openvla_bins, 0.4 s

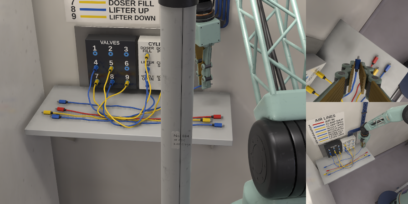R 184 -75 1683, 10 86 50, 37 44 -82, 13. Camera 856, -1 -88 -48

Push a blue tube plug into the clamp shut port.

100 110 126 127 76 100 0
